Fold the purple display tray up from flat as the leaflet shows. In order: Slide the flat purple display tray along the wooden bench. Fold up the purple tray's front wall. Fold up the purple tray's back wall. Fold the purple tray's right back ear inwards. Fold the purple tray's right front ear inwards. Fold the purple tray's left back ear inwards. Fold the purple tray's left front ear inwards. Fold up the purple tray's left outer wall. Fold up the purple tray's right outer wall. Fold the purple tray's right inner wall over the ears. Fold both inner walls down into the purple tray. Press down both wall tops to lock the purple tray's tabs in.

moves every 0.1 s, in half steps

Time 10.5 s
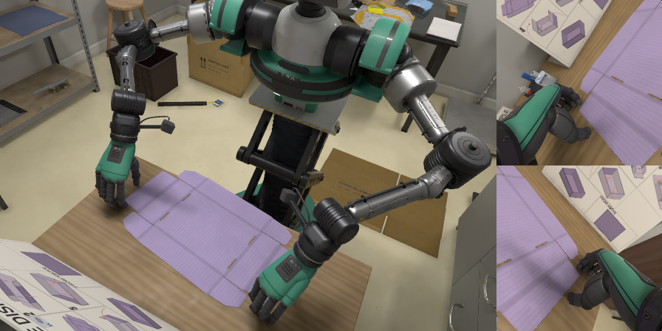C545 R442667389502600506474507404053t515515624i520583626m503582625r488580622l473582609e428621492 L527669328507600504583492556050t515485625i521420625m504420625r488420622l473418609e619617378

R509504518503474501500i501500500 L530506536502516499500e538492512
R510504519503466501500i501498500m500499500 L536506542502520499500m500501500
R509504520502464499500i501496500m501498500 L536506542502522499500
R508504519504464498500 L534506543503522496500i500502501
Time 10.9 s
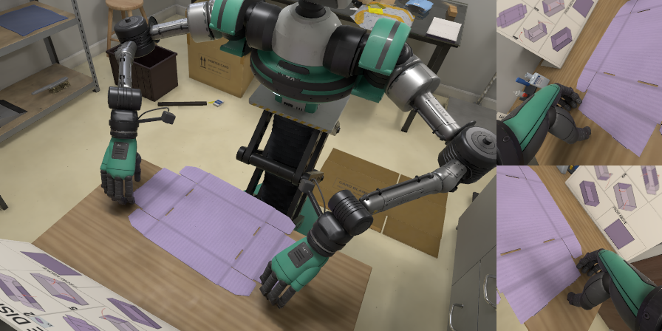C545 R443667392500600507494507400052t515514624i521583625m503581625r488580622l473582609e428619496 L533669335507600503589493546051t515485625i521419625m504420625r488420622l473418609e627616381

R506504520502466499500i500496500 L533506541503522496500i500503501
R508504519502466499500i500496500m500499500 L536506542501522497500i501504500
R508504519502466499500i500496500 L535508540502520499500
R507504517503472501500i500496500 L526508532504518498500
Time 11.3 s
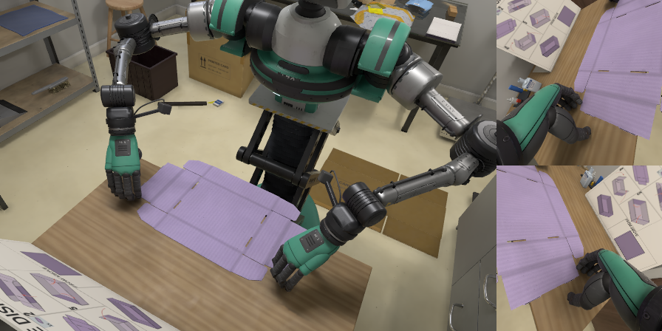C545 R445667396498600507520507402050t515514624i521580625m504580625r488580622l473582609e427618499 L540669343507600502595493531050t515485625i521420625m504421625r488420622l473418609e635614385

R505500513503478501500 L514502518503518496500i500503500
R500486500502474499500 L503486505501526497500
R500472487502468499500 L493468499499534503500
R515472474501470497500i500501500 L480460513500532516500i500499500
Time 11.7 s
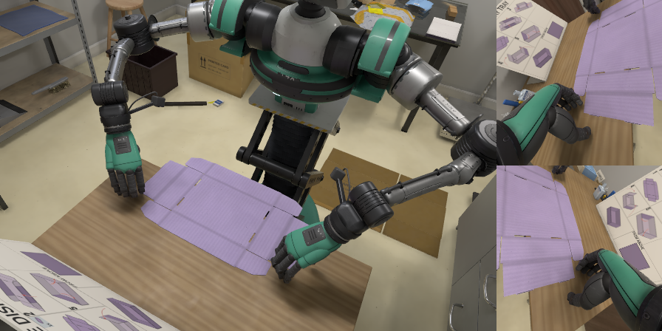C545 R445663395497600507538508408049t515514624i521577625m504579625r488580622l472582609e427618497 L540664345506600500599494512048t515485625i521423626m504421625r488420622l473418609e636614385

R537488467502474495500e504506452 L471466536499526528500i500498500
R548496463501478493500 L467470549499524532500
R548498463502478495500i500501500 L465468550497524533500
R547498464500478496500 L465470548497524533500
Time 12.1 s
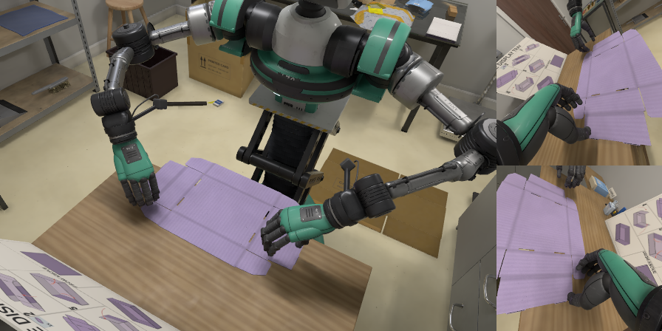C545 R454662388499600508553507415049t515514624i521579625m504579625r488580622l472582609e429620487 L533658354483599500598517495049t515485625i521421625m504421625r488420622l473418609e639614387

R547500464499480494500 L465472548499522532500
R548498463501480493500 L465474548499522532500e508506507
R548498463502480495500 L465472548498522535500e506508506
R548498463500478496500 L475476552498520535500
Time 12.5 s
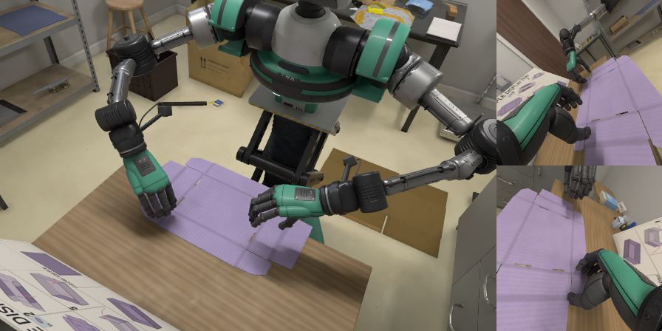C545 R464662380502600509565505424049t515514624i521579625m504579625r488580622l472582609e432623476 L524652364460592503590539480049t515485625i521421625m504421625r488420622l473418609e640616389

R547498464500480496500 L490480558496518536500
R547498464501480493500 L509488568495516537500
R548498463501480493500 L524492575493512538500
R548498463500478496500 L532496578493510538500
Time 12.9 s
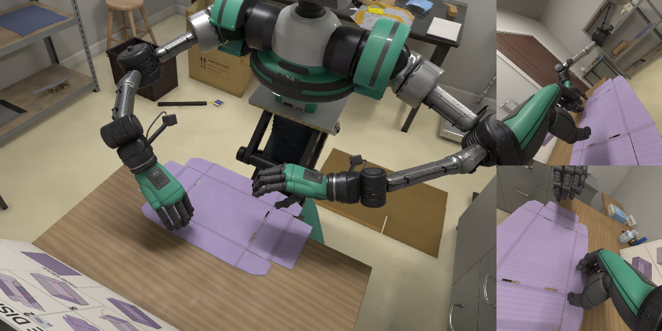C545 R474662373505599510576503435049t515514624i521579625m504579625r488580622l472582609e438624464 L526649378438579504574560470049t515485625i521421625m504421625r488420622l473418609e648616396

R546498467500480496500 L532498573492508536500
R534498475500486496500 L521498557494508528500e530494536
R523500483501490497500 L513498538497506520500e519518531
R516500487499492498500 L509498529497504515500e513530529
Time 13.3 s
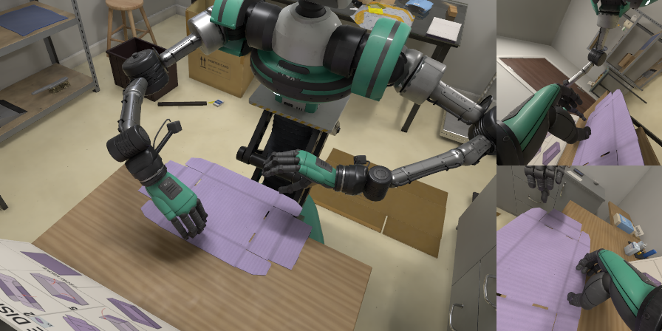C545 R480662368506599511582501443049t515514624i521579625m504579625r488580622l472582609e443624456 L530647389425566504561571464049t515485625i521421625m504421625r488420622l473418609e655615404

R514500488499494498500e509494484 L511502526498504513500e513528529
R514498488499494498500 L511500526498504513500e511524528
R514496488499494498500 L512500527498504513500e510526531
R512500493 L514518540494502519500e511554555
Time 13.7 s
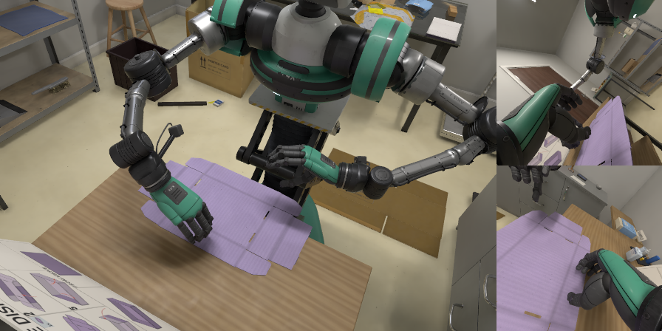C545 R483661365507599511584500446049t515514624i521579625m504579625r488580622l472582609e446623452 L532647394419559505553576461049t515485625i521421625m504421625r488420622l473418609e657620410

R505500497500498500500 L517540554488498529500e509590593
L519556565485496535500e499610625
L520560567482496534500e483604638
L512542548487498523500e480568599
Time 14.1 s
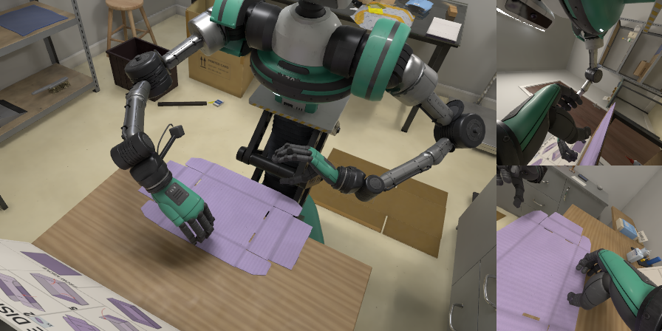C545 R484661365507599511585500447049t515514624i521579625m504579625r488580622l472582609e446623451 L535657406408538496536581454049t515485625i521421625m504421625r488420622l473418609e657640433

hold
L499504503
hold
hold
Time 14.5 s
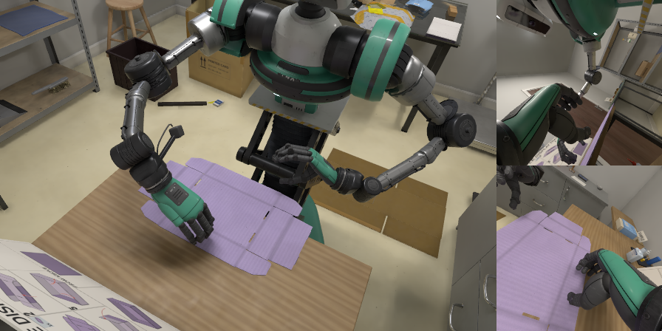C545 R484662365507599511585500447049t515514624i521579625m504579625r488580622l472582609e446624452 L535658407407537496534581453049t515485625i521421625m504421625r488420622l473418609e656643439

hold
L499498503
L500498504
hold
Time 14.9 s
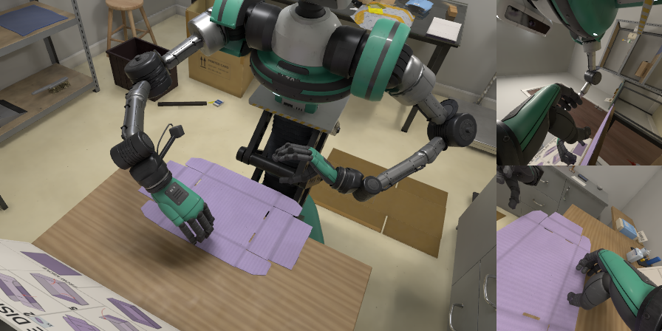C545 R484662365507599511585500447049t515514624i521579625m504579625r488580622l472582609e446624452 L535658408407537496534581453049t515485625i521421625m504421625r488420622l473418609e656643439

hold
hold
R499508498 L501524497e484522517
R499518498 L502548495e467544536
R501524497502502499500 L501562493e461548534
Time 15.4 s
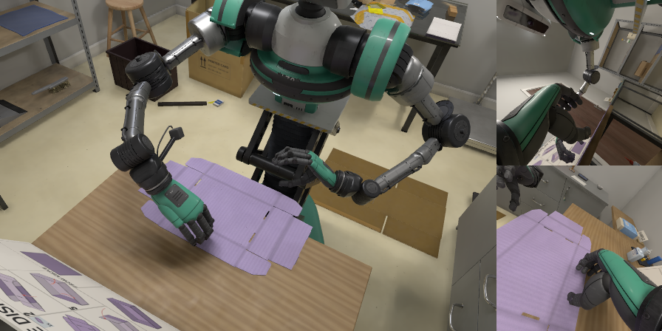C545 R484663365507599511585500447049t515514624i521579625m504579625r488580622l472582609e446624451 L536663407407537496534581453049t515485625i521421625m504421625r488420622l473418609e653647442

R500522500 L497558490500502500500
R500518500 L486536469
R500516500 L474508451
R499512498 L477476458
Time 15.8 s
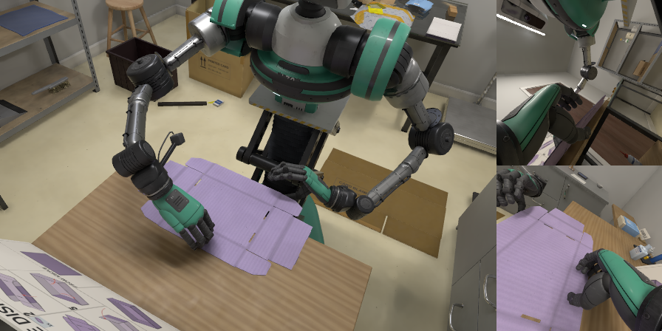C545 R484666365508599511584499446049t515514624i521579625m504578625r488580622l472582609e447626451 L533670401407536497533582453049t515485625i521421625m504421625r488420622l473418609e646654440

L489450479
R496510502501500502500m499502501 L496432493e518480483
Rm499503502 L496424493e520478478
L492416486e514480470
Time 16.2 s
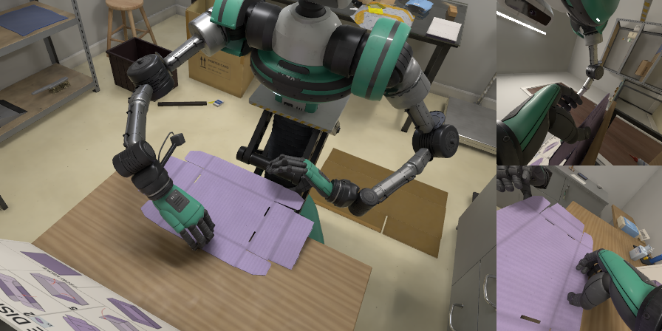C545 R484667364508599510584499446049t515515624i521579625m504578624r488580622l472582609e447626452 L531658398407537497534581453050t515486625i521421625m504421625r488420622l473418609e648652436

L487412475e499494469
Rm499503502 L482410466e485504463
Rm499504502 L476414459e480504450
L471420450e478496433
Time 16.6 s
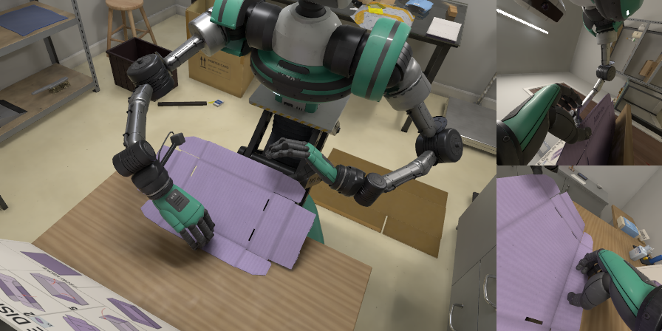C545 R484666364508599510584499446049t515515624i521579625m504578625r488580622l472582609e447626452 L528640392407537497534581453050t515486625i521421625m504421625r488420622l473418609e646651427

Rt500499500 L469428442t499499499e474492425
Rm499504502 L465438435501498502500e464492424
Rm499505502 L465446435e461492430
L477466456e472494456
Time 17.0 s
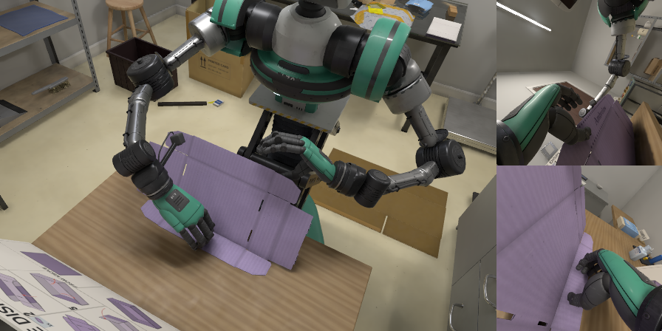C545 R484666364508599510584499446049t515514624i521579625m504578625r488580622l472582609e447626452 L521627380407537497534582453050t516486624i521421625m504421625r488420622l473418609e639649412

L493492488t499499500
L516526530
Rm499506502 L535554561
L541576573e544510592
